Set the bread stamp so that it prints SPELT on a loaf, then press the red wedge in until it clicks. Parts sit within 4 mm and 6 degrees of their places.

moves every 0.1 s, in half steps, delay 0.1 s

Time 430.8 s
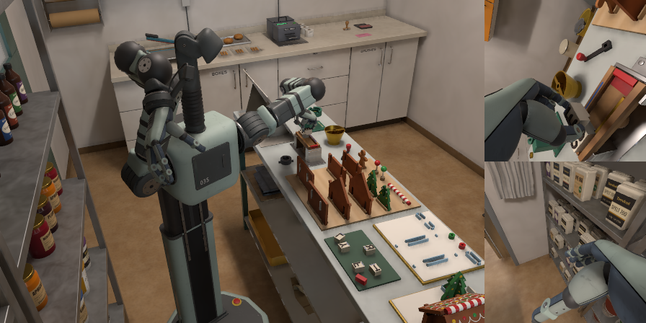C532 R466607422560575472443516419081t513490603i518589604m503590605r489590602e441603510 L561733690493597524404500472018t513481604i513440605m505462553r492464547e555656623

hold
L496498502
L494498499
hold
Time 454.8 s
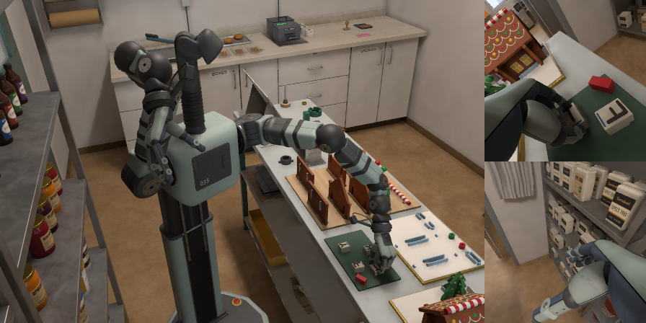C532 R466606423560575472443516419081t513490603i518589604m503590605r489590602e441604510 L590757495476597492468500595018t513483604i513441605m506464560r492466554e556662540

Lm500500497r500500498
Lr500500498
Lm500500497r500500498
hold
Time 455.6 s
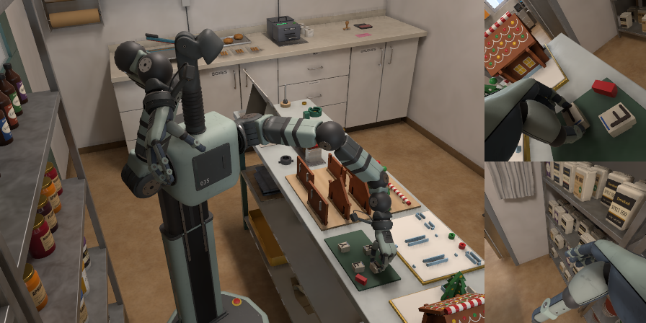C532 R466606423560575472443516419081t513490603i518589604m503590605r489590602e441603510 L591750495476597491467500595017t512482604i512441605m506464554r492466549e555656540

L505432529495482487500
L510446539493474485500
L514462547493468485500r500499499
L515470550493466485500
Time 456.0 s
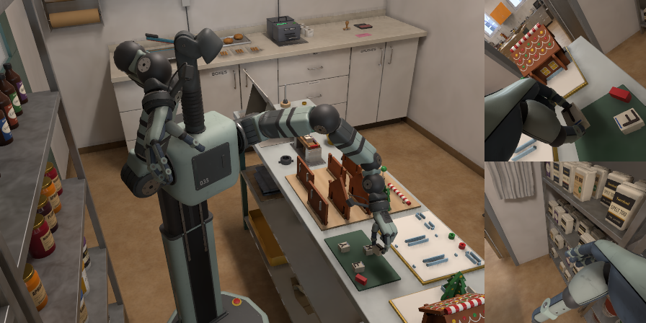C532 R466606423561575472443516419081t513490603i518589604m503590605r489590602e441603510 L593739501486598484453508588017t512482604i512441605m506463553r492465548e551645540

L514472549493466485500
L514472549493466487500
L512472549493466487500
L512472549493466487500
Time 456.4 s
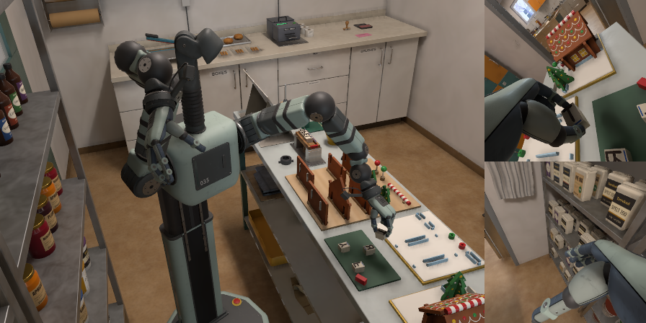C532 R466606423560575472443516419081t513490603i518589604m503590605r489590602e441603510 L597733514504597477431519570017t512482604i512441605m506463553r492465547e547634543

L511470551493466487500
L509470551495466489500
L510472549495466491500e476480494
L509472551493464491500
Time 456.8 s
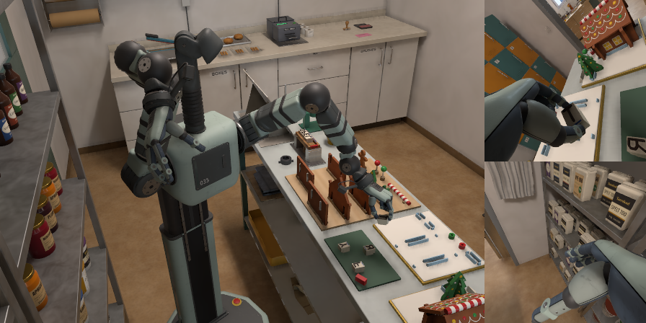C532 R466606423560575472443516419081t513490603i518589604m503590605r489590602e441603510 L601727525518595475417528548017t512482604i512441605m506463553r492465547e543628544

L507472551493464489500
L507470553493464491500
L507470553493464493500
L507472553493464493500
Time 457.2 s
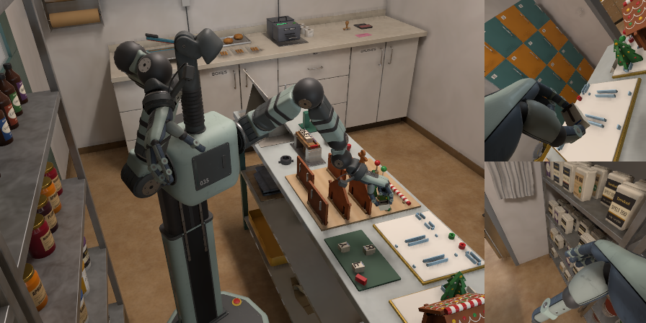C532 R466606423560575472443516419081t513490603i518589604m503590605r489590602e441603510 L604721537531592477409536522017t512482604i512441605m506463553r492465547e538624544

L505470553493464493500
L505470553493464493500
L503472555492464495500e474502476
L503474556492464495500
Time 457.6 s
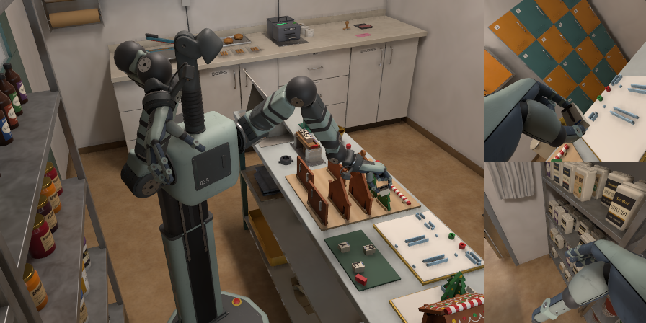C532 R466606423560575472443516419081t513490603i518589604m503590605r489590602e441603510 L605714549541589482409540494017t512482604i512441605m506463553r492465547e532622540

L503474556492464495500
L503478556490464497500
L501482556490464499500
L501486556490464499500
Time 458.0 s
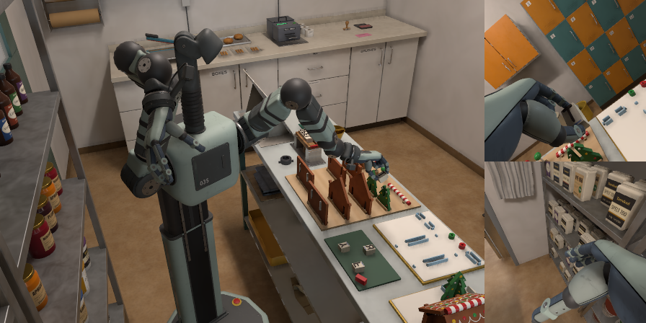C532 R466606423560575472443516419081t513490603i518589604m503590605r489590602e441603510 L607710561547588488415541467017t512482604i512441605m506463553r492465547e529622538

L499490554488464497500
L497494554488464497500
L497496554488464499500
L495498554488466501500
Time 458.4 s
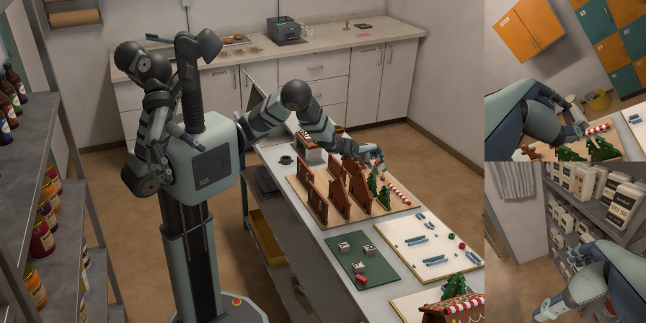C532 R466606423560575472443516419081t513490603i518589604m503590605r489590602e441603510 L607708573551586494429538441017t512482604i512441605m506463553r492465547e530623537

L495498556488464501500
L495500554488464499500
L493500552488466499500
L491500549488466499500
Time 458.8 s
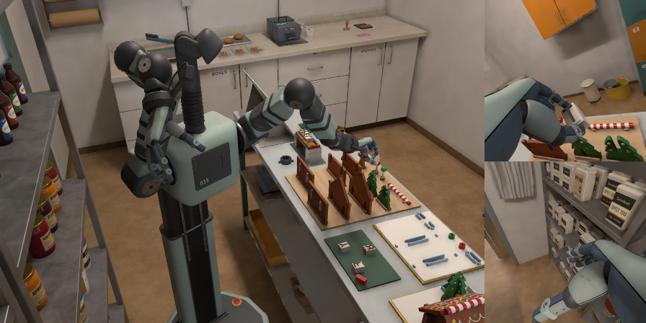C532 R466606423560575472443516419081t513490603i518589604m503590605r489590602e441603510 L606708585552586499447531421017t512482604i512441605m506463553r492465547e533623540

L491498551488464499500
L489500551488466501500
L487500549488466501500
L489500549488464499500
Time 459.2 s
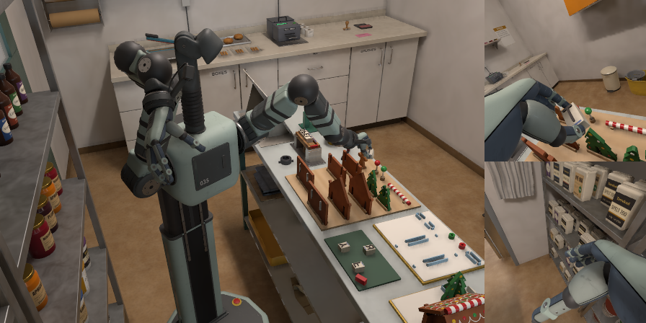C532 R466606423560575472443516419081t513490603i518589604m503590605r489590602e441603510 L604709597551586505471523407017t512482604i512441605m506463553r492465547e536622545

L488500547488466499500e515500515
L486502547488466499500
L486502547488464499500
L485502549488464499500
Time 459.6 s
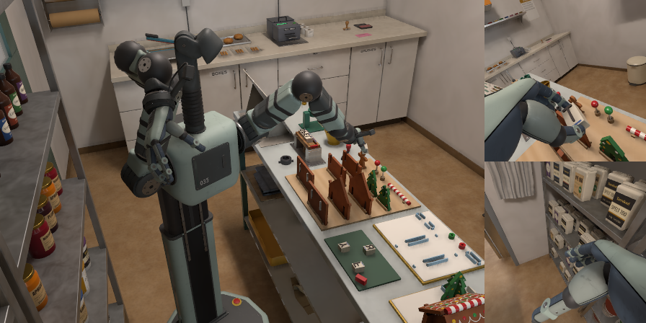C532 R466606423560575472443516419081t513490603i518589604m503590605r489590602e441603510 L602709607550586511498514401017t512482604i512441605m506463553r492465547e540621550

L483504549488466499500
L483504549488466499500
L484506547488464499500
L482508547488464499500
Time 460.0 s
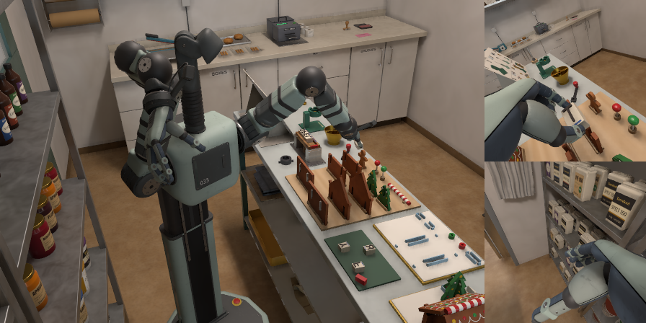C532 R466606423560575472443516419081t513490603i518589604m503590605r489590602e441603510 L599711618546587516525504403017t512482604i512441605m506463553r492465547e544621558

L480508546490466499500
L479508548490466499500
L477508548490464499500
L477508548490464499500
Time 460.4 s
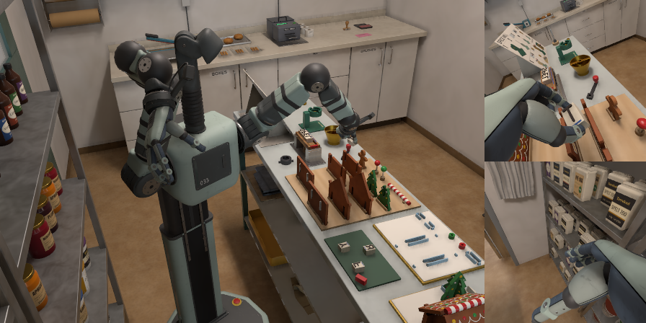C532 R466606423560575472443516419081t513490603i518589604m503590605r489590602e441603510 L594713629542588521550497414017t512482604i512441605m506463553r492465547e548621567

L478508546490464499500
L475510548490464499500
L473510548490464499500
L473510548492464499500
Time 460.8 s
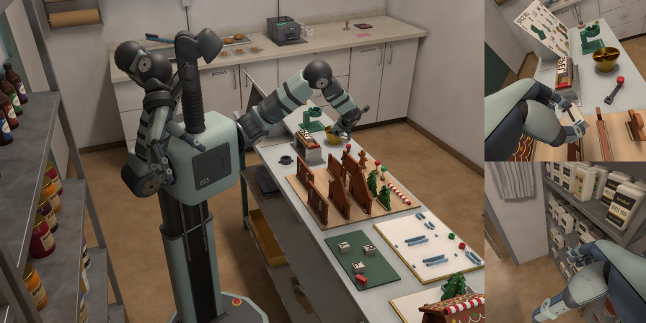C532 R466606423560575472443516419081t513490603i518589604m503590605r489590602e441603510 L590716638536590524570491429017t512482604i512441605m506463553r492465547e551623574

L471510550492464501500
L469510549492464501500
L469510549494464501500
L469510549494464501500
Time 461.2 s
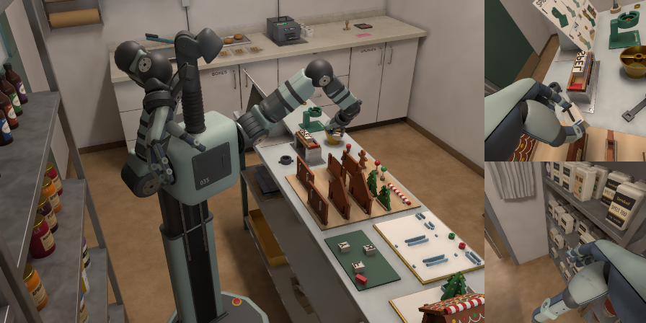C532 R466606423560575472443516419081t513490603i518589604m503590605r489590602e441603510 L583719650527592528589488455017t512482604i512441605m506463553r492465547e554627588

L470510547494464501500
L468510547494464503500
L467510549493464505500
L465510549493464505500
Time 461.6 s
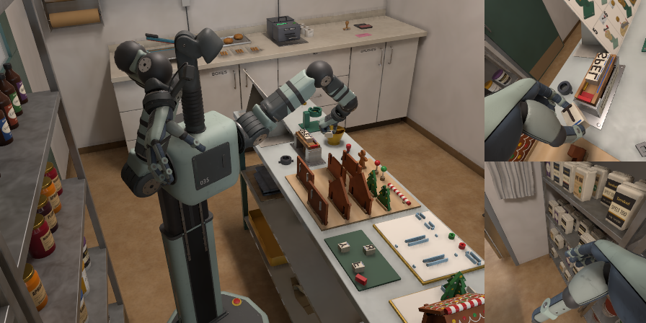C532 R466606423560575472443516419081t513490603i518589604m503590605r489590602e441603510 L577722661516594529598489483017t512482604i512441605m506463553r492465547e556633599

L466510547493466505500
L464512547493466505500
L464512547495464506500
L464516547495464508500
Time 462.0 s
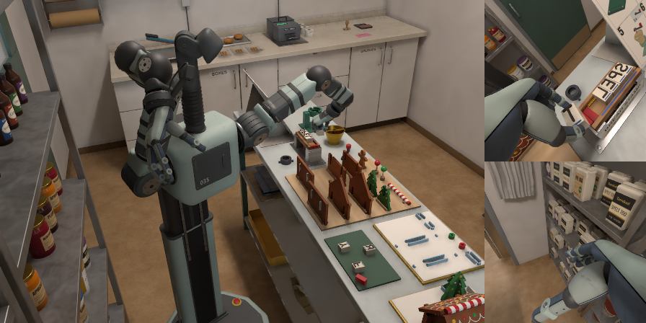C532 R466606423560575472443516419081t513490603i518589604m503590605r489590602e441603510 L569725671503596527599494511017t512482604i512441605m506463553r492465547e557641610

L466520543493468509500
L475530530495478508500
L487538515500490504500
L494524503
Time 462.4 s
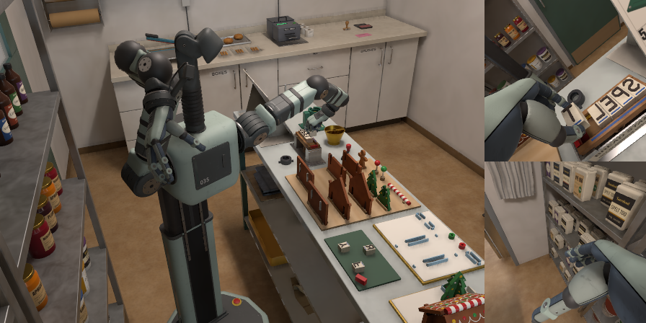C532 R466606423560575472443516419081t513490603i518589604m503590605r489590602e441603510 L564732678493597524596500528017t512482604i512441605m506463553r492465547e557654618

L496506500
L496498498500500498500
hold
hold
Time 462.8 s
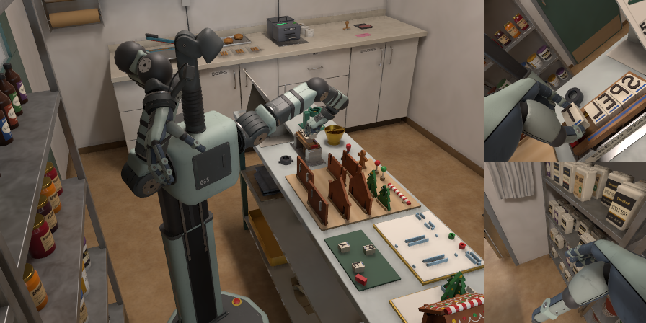C532 R466606422560575472443516419081t513490603i518589604m503590605r489590602e441603510 L564733678494597524596499528017t512482604i512441605m506463553r492465547e557654619

L496510504
L494522501500500502500
L494526499
L496524500
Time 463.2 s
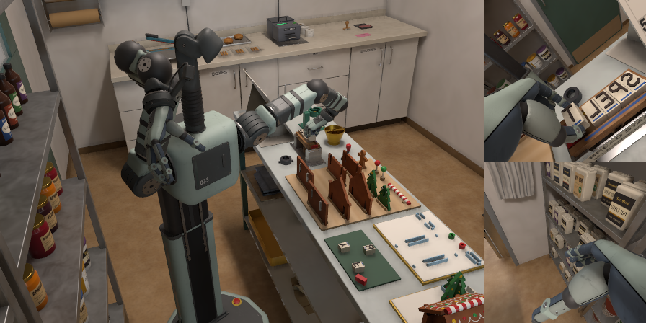C532 R466606423560575472443516419081t513490603i518589604m503590605r489590602e441603510 L564737678492597524596501528017t512482604i512441605m506463553r492465547e557657620

L496520502
L496516502
L496512504
L496506504t500487497i502513497r500499499
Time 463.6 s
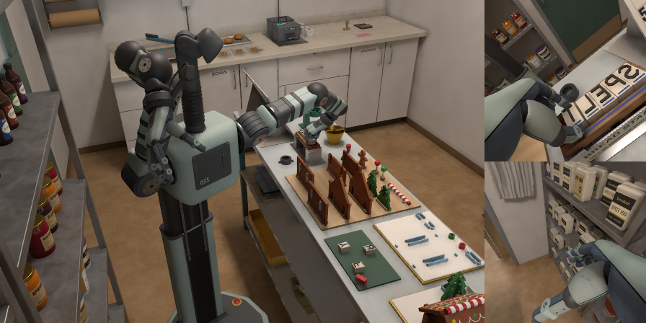C532 R466606423560575472443516419081t513490603i518589604m503590605r489590602e441603510 L564741679493597524596500528017t512482604i512441605m506463553r492465547e557660621

Lt500496499i501504499r500499500
Lt500501500i500499500r500501500
Lr500501501
Li500499500
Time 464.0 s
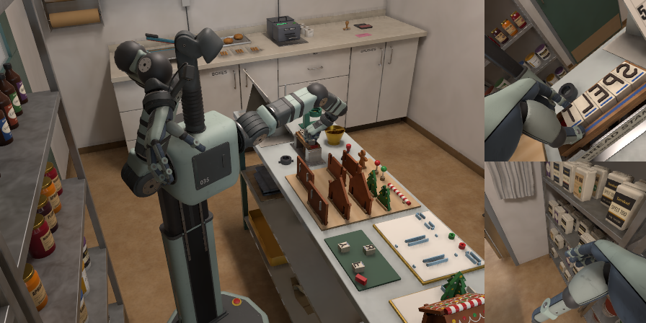C532 R466606423560575472443516419081t513490603i518589604m503590605r489590602e441603510 L564741679493597524596500528020t512484604i513439605m506463553r492465547e557661621

Lt500501500
Lt500503500i500497500
Lt501507500i500493500m500501503r500500502
Lt501508500i500491500m500500505r500501504
Lt500505500i500494500m500501507r500501505
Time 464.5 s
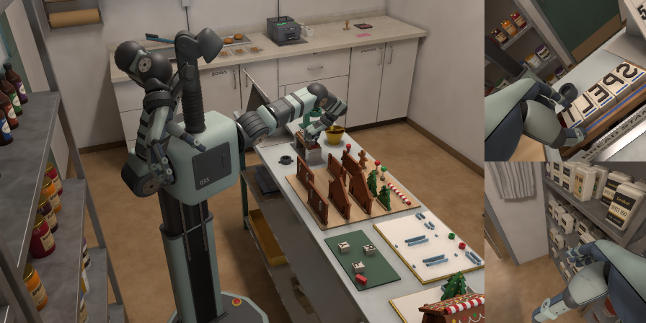C532 R466606423560575472443516419081t513490603i518589604m503590605r489590602e441603510 L564741679493597524596500528026t513488604i513435605m506463554r492465549e557661621

Lm500500505r500501505
Lm500500504
Lm500500503r500500502
Lr500500501
Lr500500501
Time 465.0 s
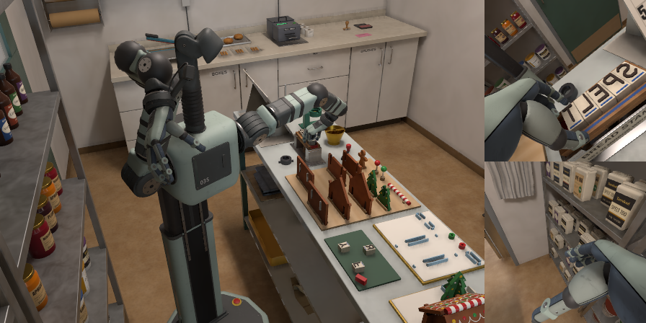C532 R466606423560575472443516419081t513490603i518589604m503590605r489590602e441603510 L564741679493597524596500528032t512492604i513430605m506464562r492466554e557661621

hold
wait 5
L496488500
L494478499
L496470500
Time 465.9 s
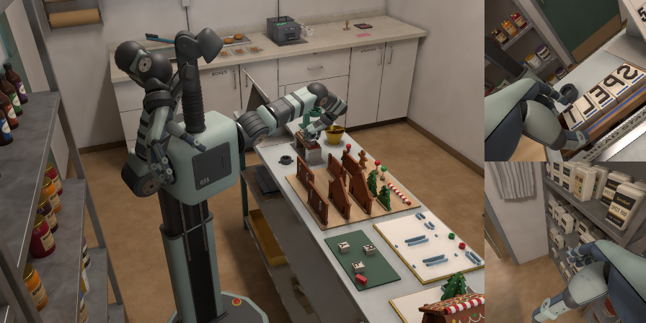C532 R466606423560575472443516419081t513490603i518589604m503590605r489590602e441603510 L563739679493597524596500528032t512492604i513430605m506464562r492466555e557659621

L498464498500502498500
L507452487502510496500
L519446472503518494500
L528458456503526492500
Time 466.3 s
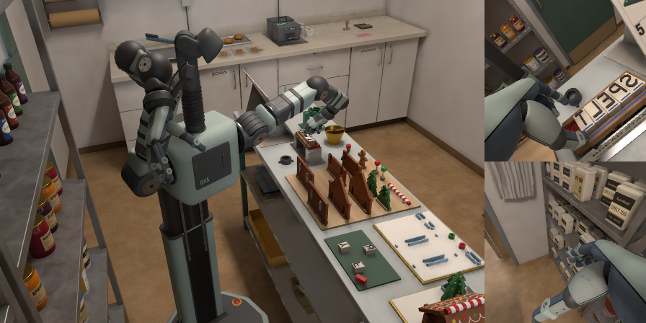C532 R466606423560575472443516419081t513490603i518589604m503590605r489590602e441603510 L566730676497597526598497521032t512492604i513430605m506464562r492466555e557649616

L535472445505532490500t500498500i500502500
L537478443505534490500t500497500i500503500e499446442
L537480443505536490500t501491500i501508500m500500499r500500499
L535482445505536492500t500498500i500501500m500499500r500500501
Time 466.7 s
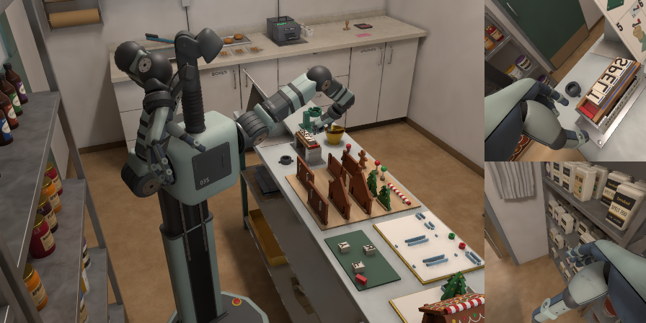C532 R466606422560575472443516419081t513490603i518589604m503590605r489590602e441603510 L575724663511595528599490494027t513489604i513434605m506464562r492466555e557636603

L535482445505536492500
L533482445505536494500r500500501
L532482441505536494500i500499500
L530482440505536494500
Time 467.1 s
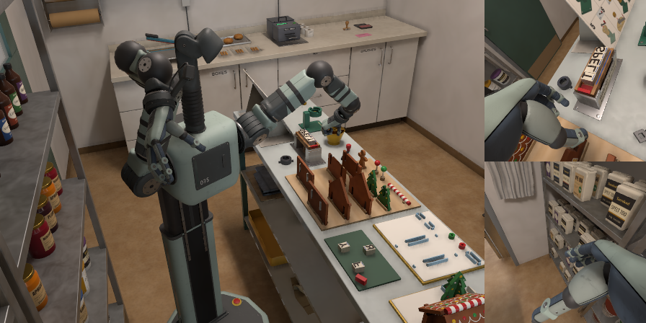C532 R466606423560575472443516419081t513490603i518589604m503590605r489590602e441603510 L583721651524593527593486466027t513488604i513433605m506463562r492466556e555628592

L527480442506534497500
L527480442506534497500
L527482442506536497500
L525484444508536497500
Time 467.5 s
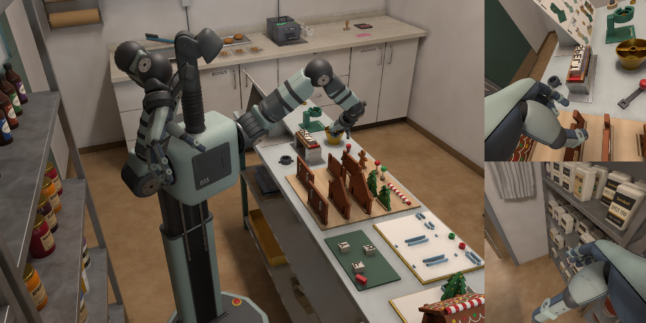C532 R466606423560575472443516419081t513490603i518589604m503590605r489590602e441603510 L590717638533591524580486442027t513488604i513433605m506463562r492466556e552623580

L523482444508536497500
L521482442508536499500
L519484442508536499500
L517484443508536497500e479494446
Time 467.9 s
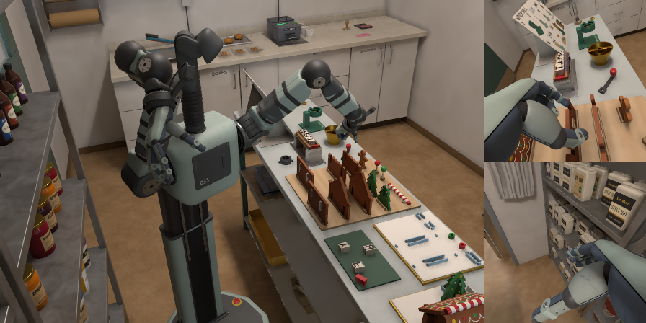C532 R466606423560575472443516419081t513490603i518589604m503590605r489590602e441603510 L596713625541589520560490421028t513488604i513433605m506463562r492466556e548621569

L517484445508536497500e479496448
L515486445510534499500e478496454
L513488445510534499500
L511490445510536499500
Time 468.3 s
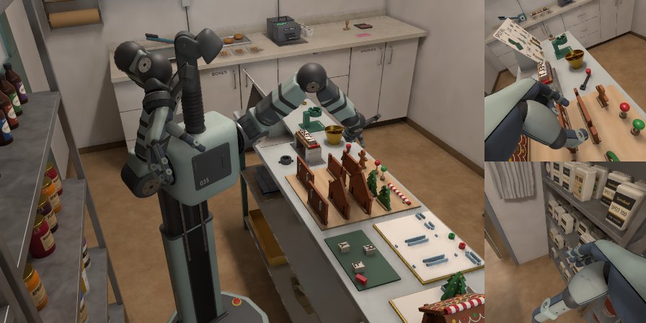C532 R466606423560575472443516419081t513490603i518589604m503590605r489590602e441603510 L600710612547587514536496407028t513488604i513433605m506463562r492466556e543619558

L511490445510536499500
L511492445510536499500
L509494445510534499500
L505496446510534499500
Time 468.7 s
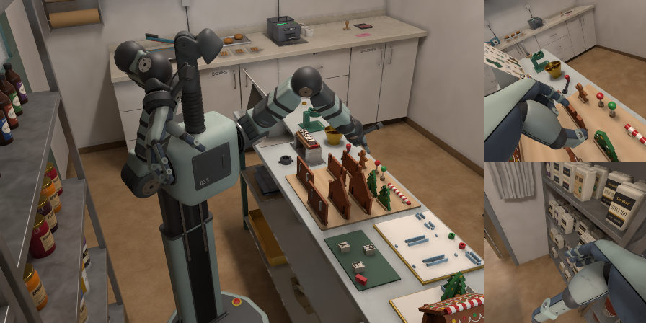C532 R466606423560575472443516419081t513490603i518589604m503590605r489590602e441603510 L604709600550586508510503401028t513488604i513433605m506463562r492466556e537620550

L505496446512536499500
L505496446512534499500
L503496444510534499500
L501498446510536501500
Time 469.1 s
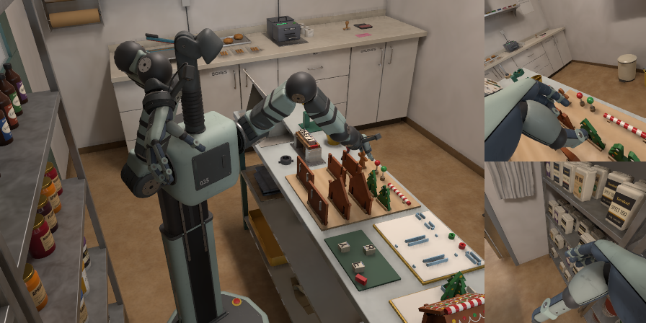C532 R466606423560575472443516419081t513490603i518589604m503590605r489590602e441603510 L605708587552585502483512402028t513488604i513433605m506463562r492466556e532621543

L501496446512536501500
L499496446512534499500
L499498444510534499500
L497500442510536501500
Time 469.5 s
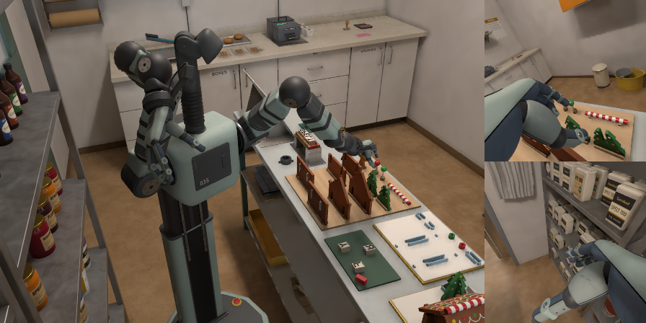C532 R466606423560575472443516419081t513490603i518589604m503590605r489590602e441603510 L606708574551586495457521412028t513488604i513433605m506463562r492466556e527622537

L495502443510536501500
L493504443510534501500
L493508443512534501500
L491512441512536501500
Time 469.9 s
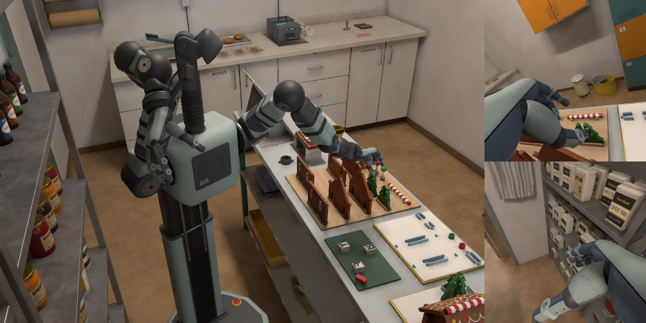C532 R466606423560575472443516419081t513490603i518589604m503590605r489590602e441603510 L605709561548587489435527429028t513488604i513433605m506463562r492466556e523623533

L491516443510536501500e500502498
L489518441510534503500e506502501
L487520441510534503500e499508492
L485524440510536503500e503510492
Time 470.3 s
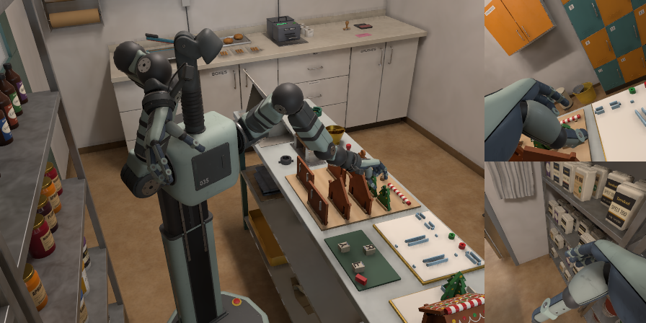C532 R466606423560575472443516419081t513490603i518589604m503590605r489590602e441603510 L603714547543589484418531452028t513488604i513433605m506463562r492466556e523624532

L484526438512536503500e514504503
L483524440512534503500e514504503
L481526440512534505500
L479526440511534507500
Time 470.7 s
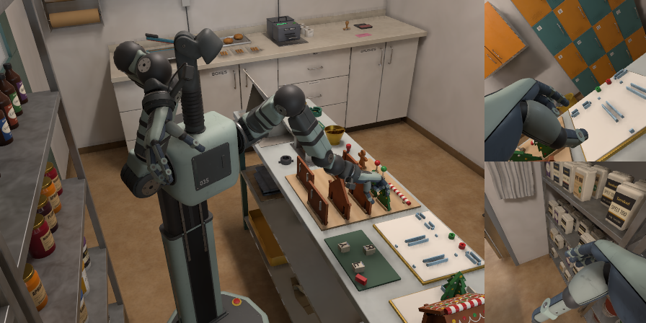C532 R466606423560575472443516419081t513490603i518589604m503590605r489590602e441603510 L599720533535592482407531479028t513488604i513433605m506463562r492466556e524625531

L477524440509534507500
L477524440509534507500
L475526439512534505500
L475526441511534507500
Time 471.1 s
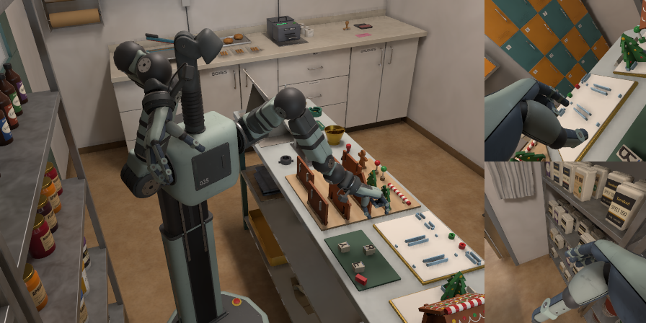C532 R466606423560575472443516419081t513490603i518589604m503590605r489590602e441603510 L594726519526595482404527506028t513488604i513433605m506463562r492466556e524627530

L473526439511534507500
L473526441511534507500
L471526443511534509500
L469526443513534509500
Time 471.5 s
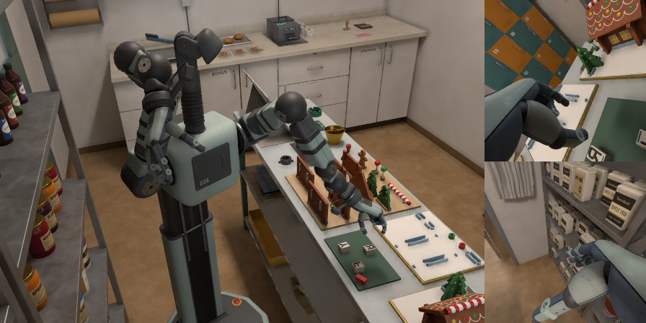C532 R466606422560575472443516419081t513490603i518589604m503590605r489590602e441603510 L589732507517597485407520531028t513488604i513433605m506463562r492466556e525629529

L469524443513534507500
L469526445513534507500
L467528447513532509500
L467530447513532509500
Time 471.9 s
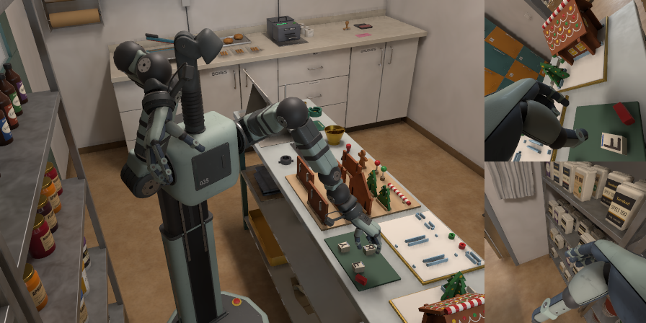C532 R466606422561575472443516419081t513490603i518589604m503590605r489590602e441603510 L581739493506600493419509558028t513488604i513433605m506463562r492466556e526633526

L469534449513530509500e523526494
L479538466509520507500e528530497
L491540487
L496526500500502502500
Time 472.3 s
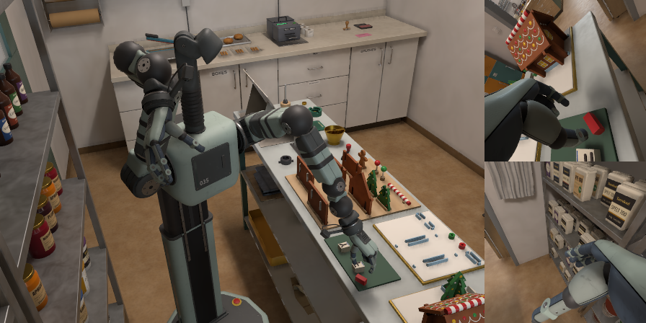C532 R466606422560575472443516419081t513490603i518589604m503590605r489590602e441603510 L576747485500600500429500570028t513488604i513433605m506463562r492466556e530639524

hold
hold
L498498502
hold
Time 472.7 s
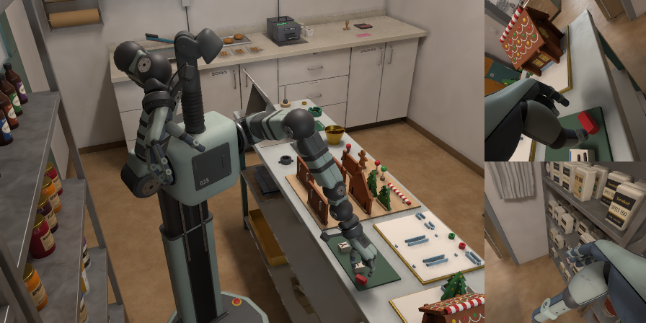C532 R466606423561575472443516419081t513490603i518589604m503590605r489590602e441603510 L576748485500600500429500570028t513488604i513433605m506463562r492466556e530640524

hold
hold
L502500502
hold
L500498502
